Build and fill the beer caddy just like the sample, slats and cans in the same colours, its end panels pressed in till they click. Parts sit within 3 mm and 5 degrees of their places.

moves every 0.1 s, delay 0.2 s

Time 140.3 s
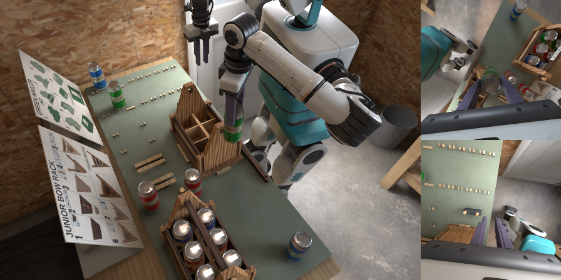C551 R492695507500600500588500548024e508623581 L516655396501600500458500409057e570613352

L465499528500513500500e454515522
L468521525500510500500e453534515
L478539517500507501500e468537504
L488548509500504501500e486530495
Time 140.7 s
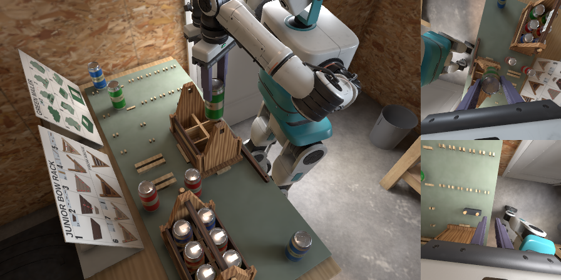C551 R492695508500600499588501548024e508623581 L501647408501600500440500420057e553611364

L496550504e496526490
L500550501e500525488
L500546500e502522489
L500539500e501517493
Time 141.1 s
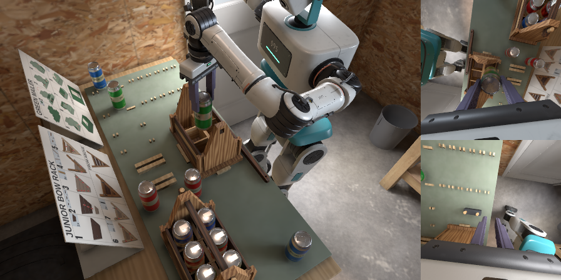C551 R492695507500600499588501548024e508623581 L495667414500600499434500425057e544625363

L501533500
L501528500
L500527500
L500529500
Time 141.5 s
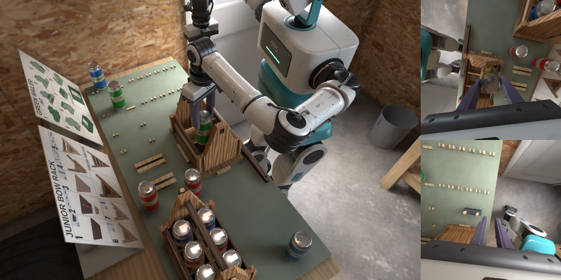C551 R492695507500600499588500548024e508624581 L495685414500600500434500425057e544634360

L500533500
L500534500
L500530500
L501523500
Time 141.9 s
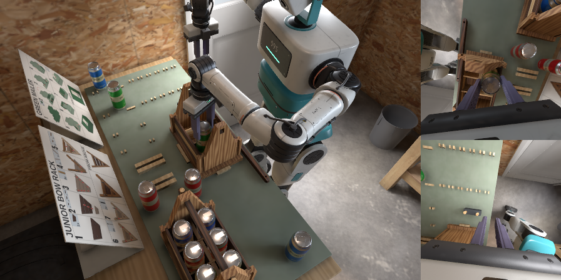C551 R492695507500600499588501548024e508624581 L495699414500600500434500425057e544641358

L501511500
hold
hold
hold
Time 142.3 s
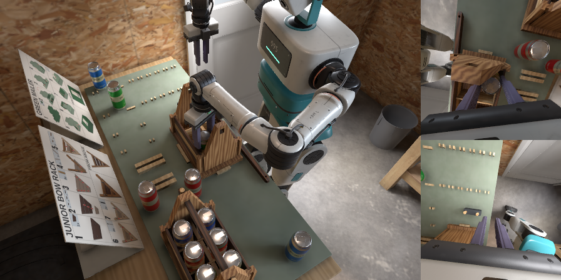C551 R492695507500600499588501548024e508624581 L495710414500600500434500425057e544646357

hold
L500500500
L501500500
L501502500
L501502500
L500501500
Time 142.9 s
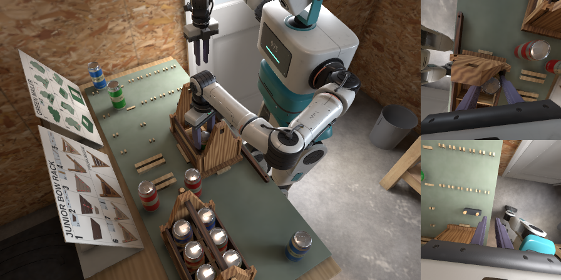C551 R492695507500600499588500548024e508623581 L495710414500600500434500425057e544646357

L500501500500500500517
hold
hold
hold
hold
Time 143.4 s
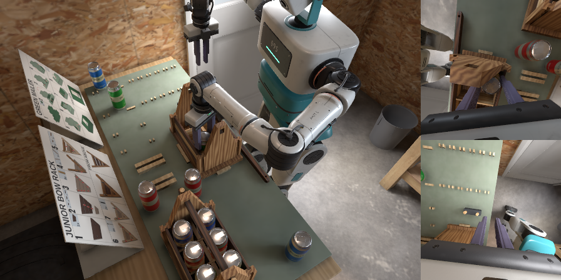C551 R492695507500600499588501548024e508623581 L495711414500600500434500425057e544647357

hold
hold
hold
L500487500
L499474499500499500500
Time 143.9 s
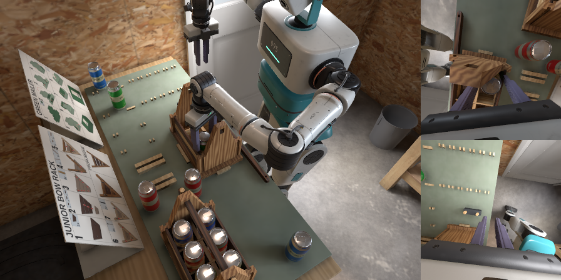C551 R492695507500600499588501548024e508624581 L495711414500600500434500425074e544647357

L494464494501495501500e504480499
L486461487502490503500
R500499500 L477471476503486504500
L469485467503483505500
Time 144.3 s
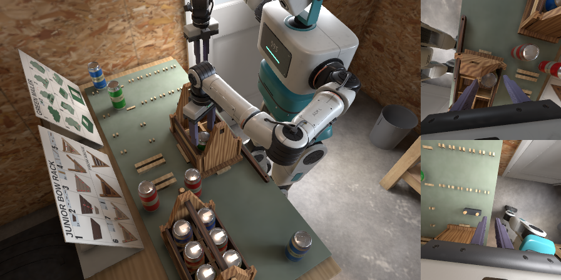C551 R492695508500600499588501548024e508624581 L493699412498600501438500421074e545641357

L464496463503482506500
L462501461503482506500
L462503460502483506500
L461503460501483506500
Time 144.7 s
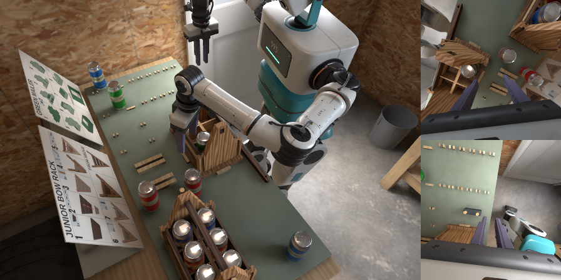C551 R492695507500600499588501548024e508624581 L479693397490599504461500408074e548639355

L461503460500482507500
L462504459500482507500
L463506460500483507500
L466510464499485507500
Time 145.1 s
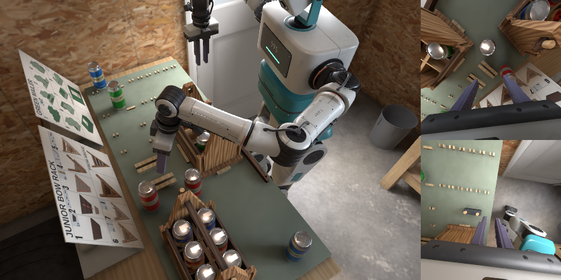C551 R492695508500600499588501548024e508624581 L462694379481598503487500401074e546641356

L476515476499490505500
L488517489499495503500
L496512497499498501500
L499504499
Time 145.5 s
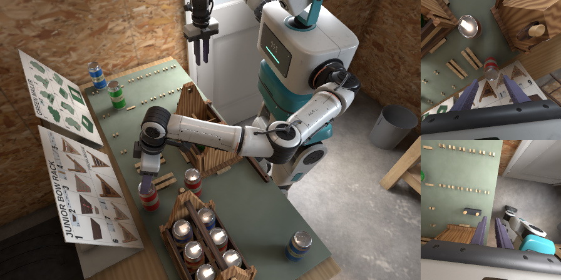C551 R492695507500600499588501548024e508624581 L449699366473596499506500400074e542644360

hold
hold
L501509501
L502518501500500501500
L502523501
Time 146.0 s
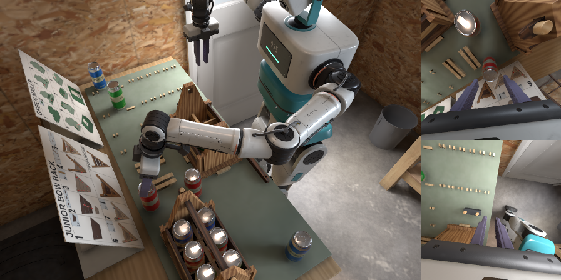C551 R492695507500600499588501548024e508624581 L449701366473596498507500400074e541645360

L501524500500500500500
L500522500
L500518500
L500510500
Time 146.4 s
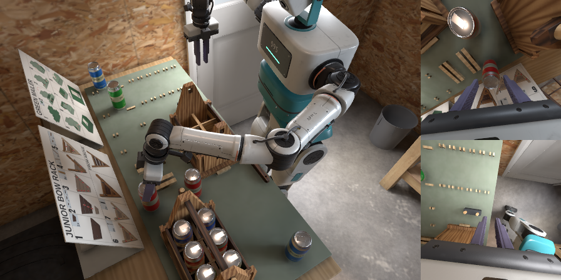C551 R492695507500600499588501548024e508624581 L450710366472596498507500400074e543649359

L500503500
L500500500
L500500500500500500477
hold
hold
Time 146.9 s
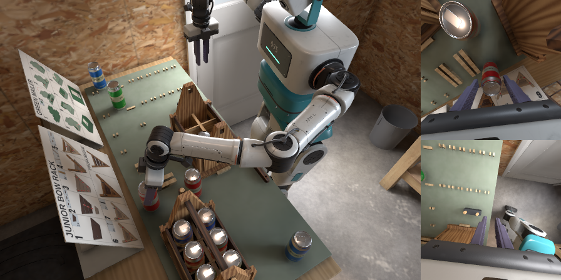C551 R492695507500600499588501548024e508624581 L449715366472596498507500400074e543652359

hold
hold
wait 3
L502489505500502500500
L504479513500504500500
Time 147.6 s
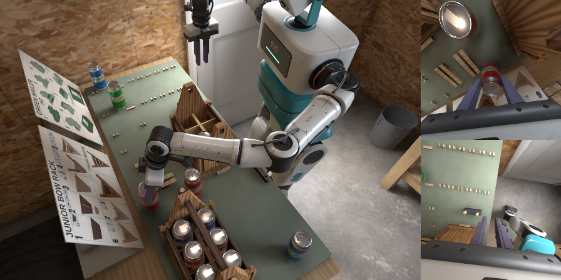C551 R492695507500600499588501548024e508624581 L449715366472596498507500400057e543652359

L506470527500508500500
L509468539500512500500e500484500
L511468545500514500500e502483500
L512470546500514500500
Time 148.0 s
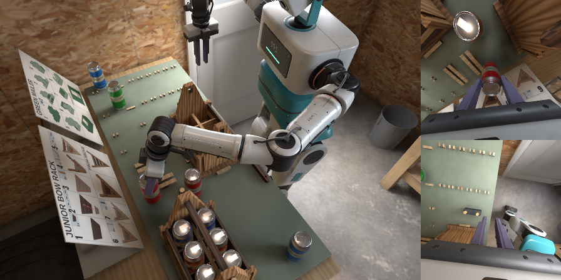C551 R492695507500600499588500548024e508624581 L451708372473596500500500400057e543648358

L512471547501514500500
L512470547501514500500
L513471546500515500500
L516472546500515500500
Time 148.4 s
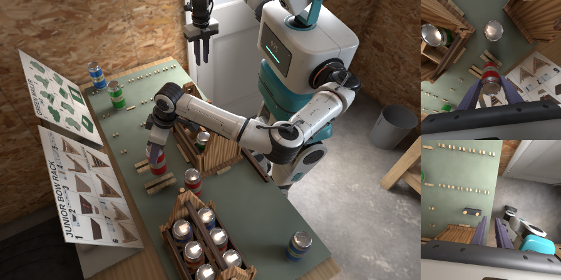C551 R492695507500600500588500548024e508623581 L457695393473596505479500402057e543642359

L522476544501515500500
L529480542501516500500
L537487536500516500500
L542495530500515500500
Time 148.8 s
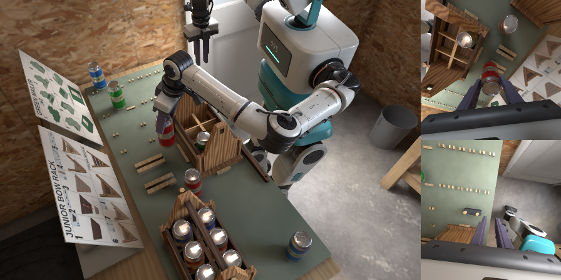C551 R492695508500600499588500548024e508623581 L464683413475596512457500410057e540636363

L540503523501512500500
L532511517501509499500e508502492
L518520509500505499500e505506494
L506526503
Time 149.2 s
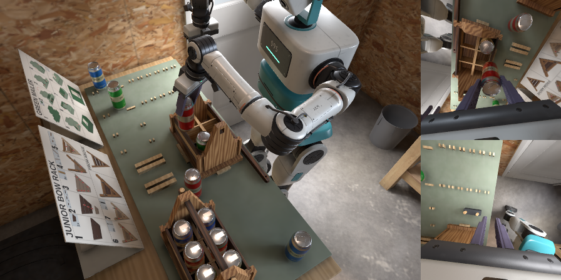C551 R492695508500600499588500548024e508623581 L482680427477596517438499421057e543636360

L501529500
L500530499
L500534500
L500536500
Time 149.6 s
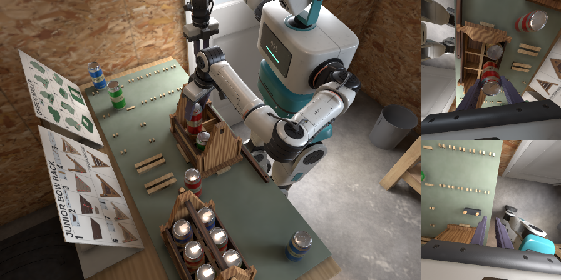C551 R492695507500600499588501548024e508624581 L486691429479596517435500424057e544640358

L500532500
L500523500
L501512500
hold
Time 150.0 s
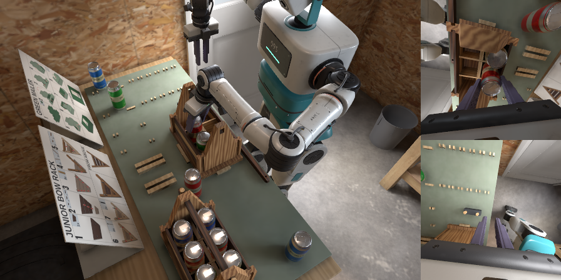C551 R492695507500600499588501548024e508624581 L486707429479596518435500424057e545648357

hold
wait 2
L500499500
L501500500
L501502500
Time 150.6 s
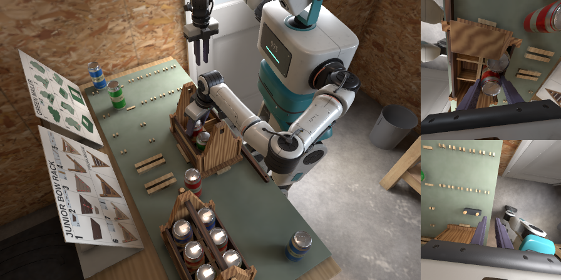C551 R492695507500600499588501548024e508624581 L486710429479596518435500424057e545650357

L500503500
hold
L500501500500500500517
hold
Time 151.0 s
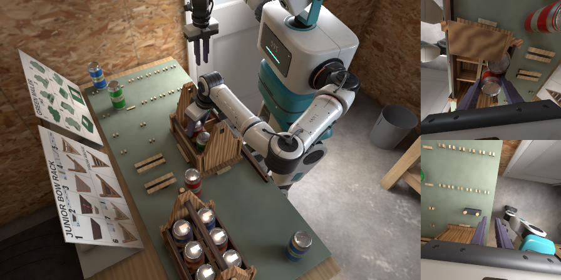C551 R492695507500600499588501548024e508624581 L486711429479596518435500424057e545650357

hold
hold
hold
hold
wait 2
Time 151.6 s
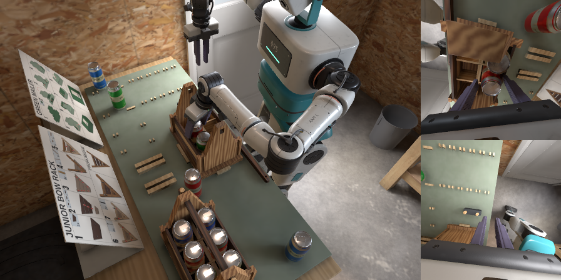C551 R492695508500600499588501548024e508624581 L487711429479596518435500424074e545650357

R489500498499504499540 L500488500
R477500495498508498540 L500475499
R467501492496511498540 L501463497500497499500
R459501491495513498539 L504455493499494498500
R454500490494515499500e491499489 L509453486498492497500e506472499
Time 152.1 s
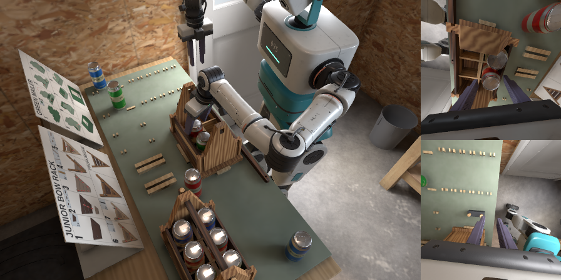C551 R486695506502600497591500541045e506624580 L487704429479596518435500424074e545648357

R452500489494516499500e490498487 L514456479498489497500e511473495
R451499489494516499500e488500486 L518460471498487496500e516478492
R451500489493516500500e488502485 L521466466497486495500e519482490
R450500489493516501500 L524476462497485495500e523487488
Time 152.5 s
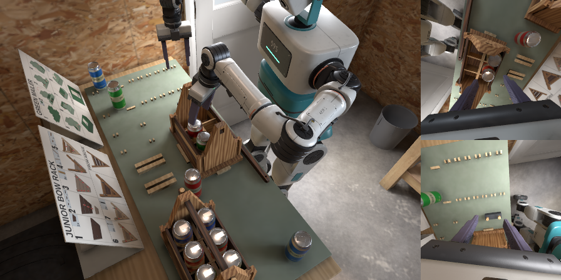C551 R465695502503599488598499519073e502624575 L491683421480597512447500415074e548637356

R450500489494516501500 L527486458498485494500
R450499489494516501500 L529497456498485494500
R450500489493516501500 L529507455498485494500
R450500489493516502500 L528513456498486494500
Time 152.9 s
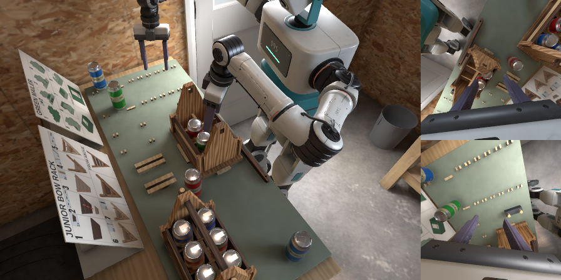C551 R443695497500598478600499495073e496625568 L502674403486599505468500405074e559631349

R450499489494516503500 L528516457499487495500
R449499489494517503500 L528517458499487495500
R449500489494516503500 L528518459499486494500e536510490
R451504491494515503500 L525522463500488495500
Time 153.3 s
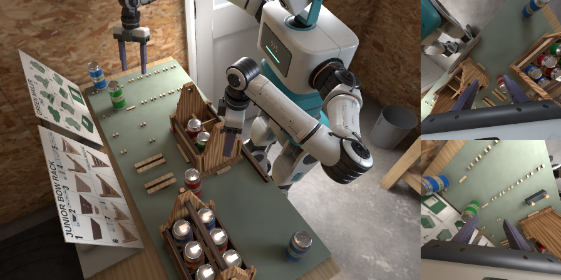C551 R421695493491595470596499470073e490629557 L515680384493600501489500401074e574637341

R456508491495514503500 L520525469500490496500
R471512494497510503500 L512526481499494497500
R487515497 L504522493499498499500
R495510500 L501512500
